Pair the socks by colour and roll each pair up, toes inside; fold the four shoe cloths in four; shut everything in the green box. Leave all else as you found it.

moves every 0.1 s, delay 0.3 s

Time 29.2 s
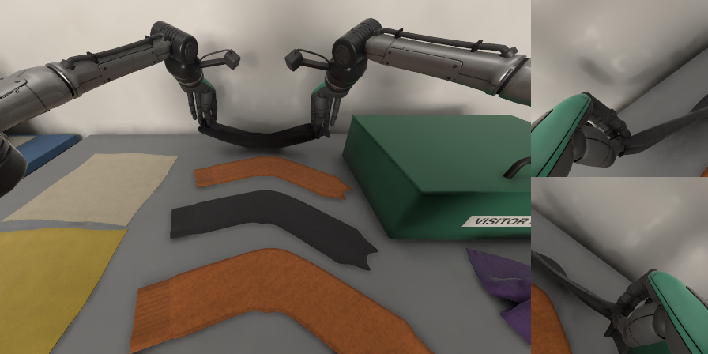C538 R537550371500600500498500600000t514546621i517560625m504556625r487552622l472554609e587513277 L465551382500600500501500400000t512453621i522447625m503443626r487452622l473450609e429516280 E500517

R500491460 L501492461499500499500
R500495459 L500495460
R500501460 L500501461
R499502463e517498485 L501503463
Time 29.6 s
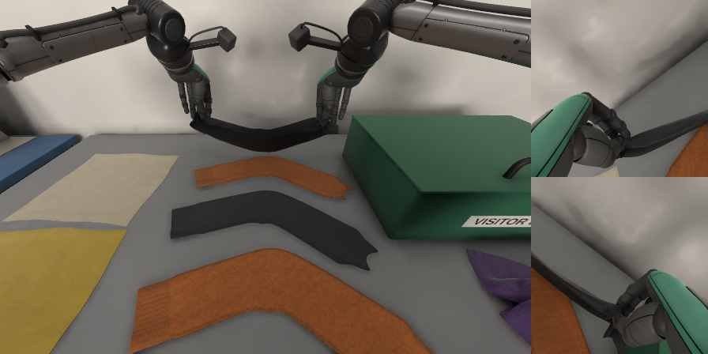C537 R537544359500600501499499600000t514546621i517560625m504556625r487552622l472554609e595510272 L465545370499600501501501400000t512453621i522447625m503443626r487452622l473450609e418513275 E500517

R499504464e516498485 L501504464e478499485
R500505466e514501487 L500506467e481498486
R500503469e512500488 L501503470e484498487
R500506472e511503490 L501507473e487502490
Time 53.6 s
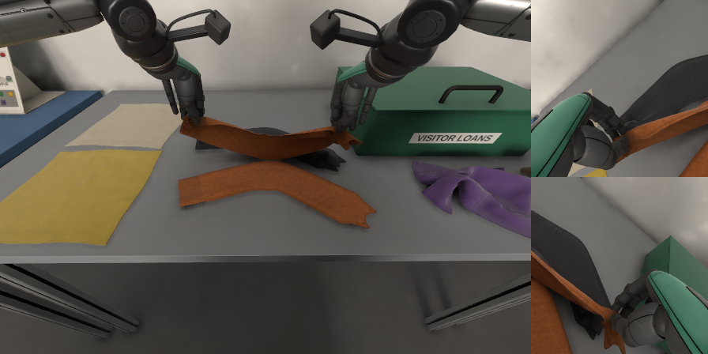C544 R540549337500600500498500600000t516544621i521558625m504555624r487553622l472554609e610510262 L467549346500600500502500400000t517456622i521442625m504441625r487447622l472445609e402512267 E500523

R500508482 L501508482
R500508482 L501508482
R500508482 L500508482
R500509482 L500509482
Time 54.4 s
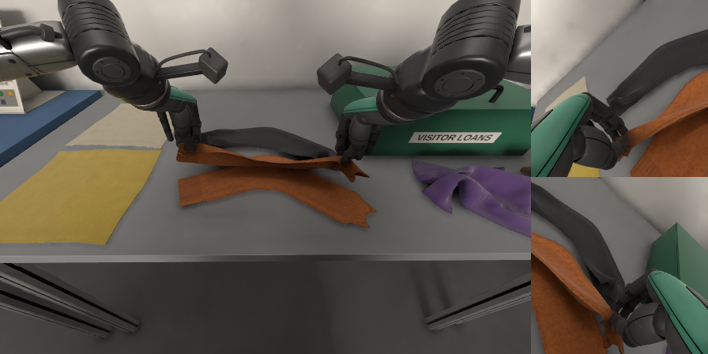C544 R541556321500600500498500600000t516544621i521558625m504555624r487553622l472554609e617513255 L467556330500600500502500400000t517456622i521442625m504441625r487447622l472445609e395514260 E500523

R500512484 L500512484
R500513486 L500512485
R500515487499500500500 L500515487
R500515489 L500516489
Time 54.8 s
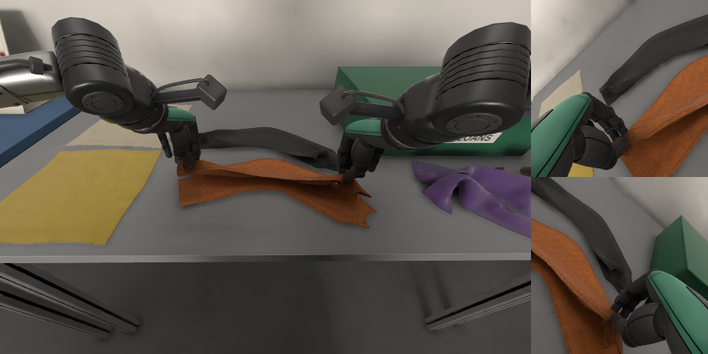C544 R541560314500600500498500600000t516544621i521558625m504555624r487553622l472554609e619515252 L467560323499600500501500400000t517456622i521442625m504441625r487447622l472445609e392516258 E500523

R500515491 L500516491
R500510495 L500509495
L500503498
hold
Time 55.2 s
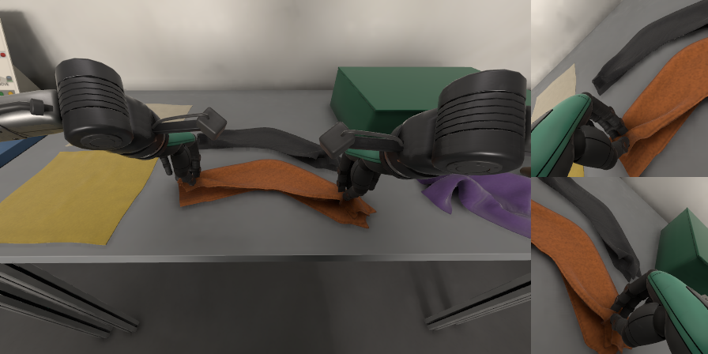C544 R541567309500600500498500600000t516544621i521558625m504555624r487553622l472554609e621517250 L467567318499600500501500400000t517456622i521442625m504441625r487447622l472445609e390518256 E500523

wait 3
L500500500500500499500
Rt501511496
Rt500506498i500492497m500500501r500502500l500502500 Lt500493497i500508497m500503498r500498500l500499500
Rt500497501i500498499m500503501r500505500l500506500 Lt499503501i500503499m500501500r500495500l500495500
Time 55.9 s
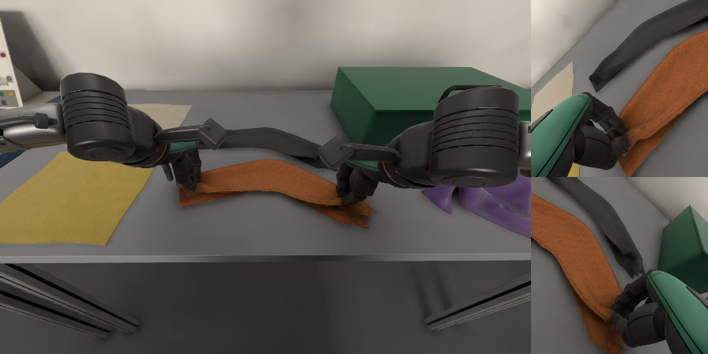C544 R541569309500600500498500600000t516544621i521558625m504555624r487553622l472554609e621518250 L467569317499600500501500400000t517456622i521442625m504441625r487447622l472445609e390519255 E500523

Rt499490502i500502500m500505501r500507500l500506500 Lt498509502i500499500m500499500r500493500l500493500
Rt499489503r500506500l500506500 Lt498510502i500498500m500498500
Rt499490503i500503501 Lt499508502
Rt500494501i500503500m500503500r500504500l501505500 Lt500505501i500497500m500497500r500497500l501497500
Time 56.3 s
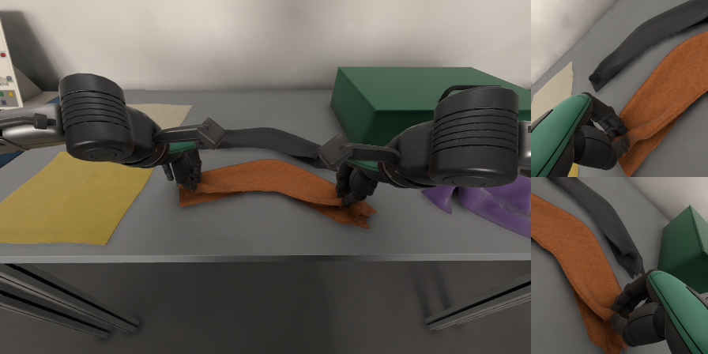C544 R541569309500600500498500600000t516543622i521558625m504556624r487555622l472556609e621518250 L467569317500600500501500400000t517457622i521442625m504441625r487445622l472443609e390520255 E500523

Rt500494500i500506500m500506500r500506500l501507500 Lt500507500i500494500m500494500r500494500l501494500
hold
Rl500503500 Lt500504500r500496500l500496500
hold
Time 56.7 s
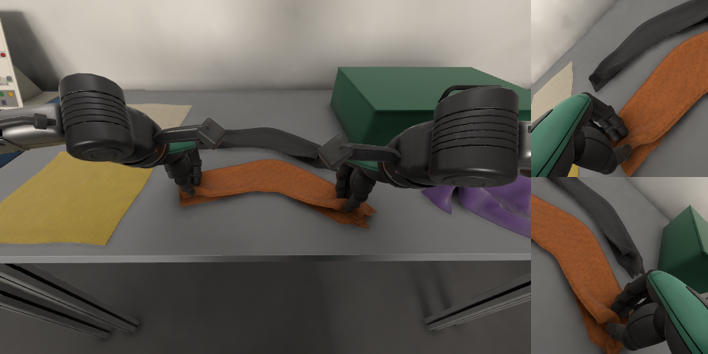C544 R541569309500600500498500600015t515531625i521561625m504561625r487562622l472564609e621518250 L467569317500600500501500400014t515468624i521439625m504439625r487439622l472436609e390520255 E500523

hold
Rt500498500i500502500m500502500r500503500l500502500 Lt500502500i500497500m500497500r500497500l500497500
Rt500494500i500506500m500506500r500506500l500506500 Lt500506500i500494500m500494500r500494500l500494500
hold
hold
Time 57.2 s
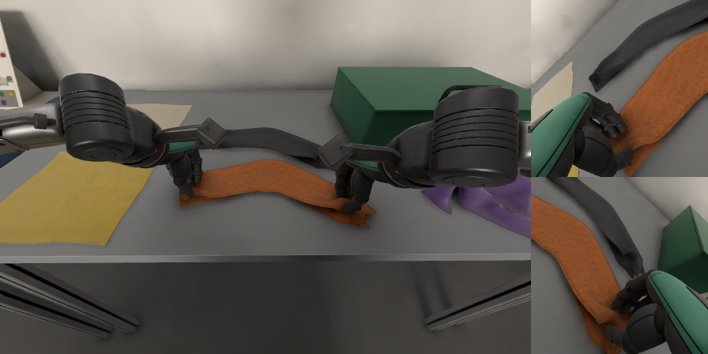C544 R541569309500600500498500600024t515527624i521566625m504566625r487566622l473568609e621518250 L467569317500600500501500400023t515473624i521434625m504434625r487434622l473431609e390520255 E500523

Lt500501500
hold
Rt500498500i500502500m500502500r500502500l500502500 Lt500503500i500497500m500497500r500497500l500497500
Rt500494500i500506500m500506500r500506500l500506500 Lt500506500i500494500m500494500r500494500l500494500
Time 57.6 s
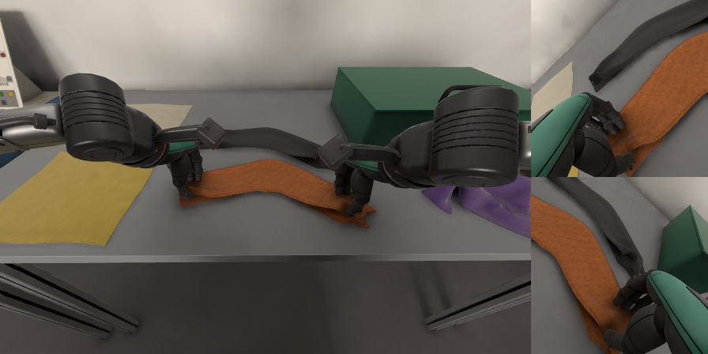C544 R541569309500600500498500600035t515522624i521572625m504572625r487572622l473574609e621518250 L467569317500600500501500400035t515478624i521429625m504428625r487428622l473426609e390520255 E500523

hold
hold
hold
hold
R500498500 L500498500
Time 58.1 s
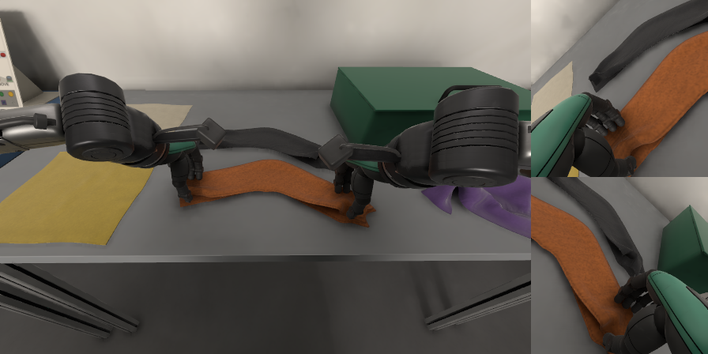C544 R541569309500600500498500600046t514516624i521578625m504578625r487578622l473580609e621518250 L467569317500600500501500400046t515484624i521423625m504422625r487422622l473420609e390520255 E500523

R500490501 L500489501
R500480503 L500479503
R500472504 L501472504e504486501
R500467505 L501468505e505486502
R500465505 L500465506e505488503
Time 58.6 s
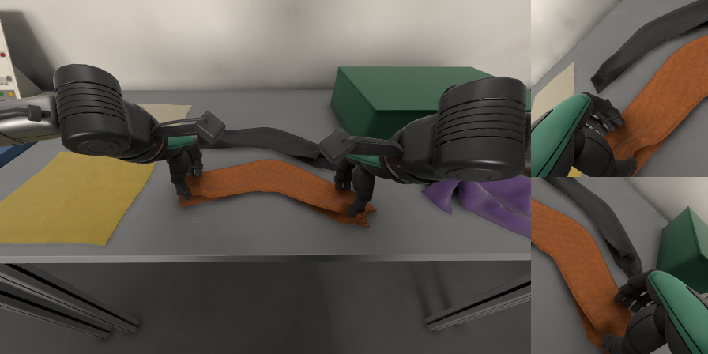C544 R541566309500600500498500600047t514516624i521578625m504578625r487578622l473580609e621517250 L467566318500600500501500400047t515484624i521423625m504422625r487422622l473420609e390519255 E500523

R500466505 L500466505e505490503
R501470505e498491500 L500469504e505489502
R500475503e497490500 L501475503
R500487501 L500487502
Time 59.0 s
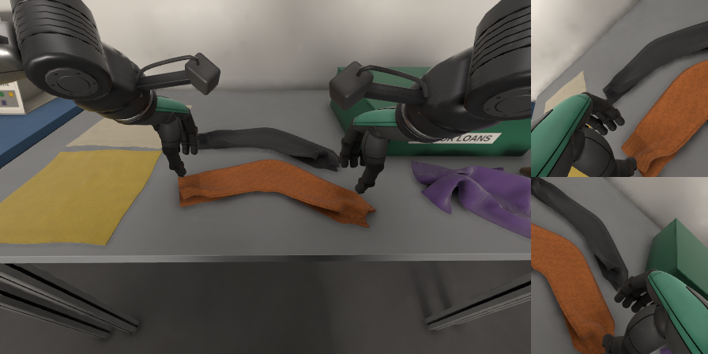C543 R541552311500600500498500600047t514516624i521578625m504578625r487578622l473580609e620513251 L467552320500600500501500400047t515484624i521423625m504422625r487422622l473420609e391514256 E500523

hold
R500500500 L500500500
hold
L500499500
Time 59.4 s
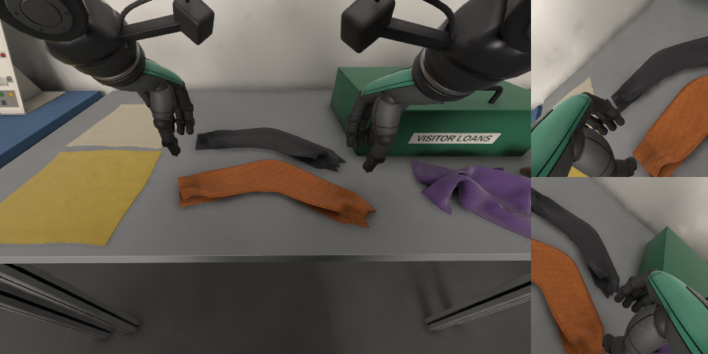C543 R541544312500600500498500600047t514516624i521578625m504578625r487578622l473580609e619509251 L467544321500600499501499400047t515484624i521423625m504422625r487422622l473420609e393510256 E500523

R500495499501500500500e500503502 L500494499e501503502
R500487498e500503503 L500487498501499500500e501503503
R500479498501500500500e499500504 L500480498e503501503
R500474498e497495503 L501475498501500501500e505496503
R500474499e497489501 L501473498e505491501
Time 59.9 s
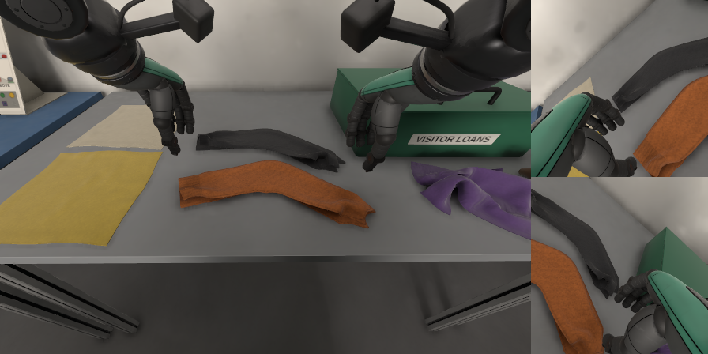C543 R541543313500600500498500600047t514516624i521578625m504578625r487578622l473580609e619511251 L467543321500600500501500400047t515484624i521423625m504422625r487422622l473420609e393512257 E500523

R500481499e497489499 L500481499e503490498
R500483500e497488498 L500483500e503488497
R500479501e497485497 L500479501e504485496
R500478500501500500500e497484497 L500479499e504485496
